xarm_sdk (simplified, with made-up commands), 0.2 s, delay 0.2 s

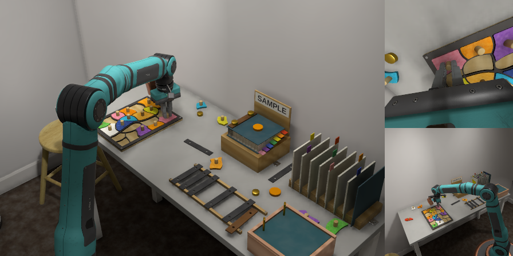R 733 297 33, 0 0 -100, -98 21 0, 13. Base. Camera -379 -1063 1212, 55 60 -58, 72 -70 -4
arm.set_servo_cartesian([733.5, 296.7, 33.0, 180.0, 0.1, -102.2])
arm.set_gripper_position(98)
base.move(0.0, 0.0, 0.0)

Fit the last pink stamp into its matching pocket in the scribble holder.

arm.set_servo_cartesian([733.1, 296.8, 31.5, 180.0, 0.1, -102.2])
arm.set_gripper_position(206)
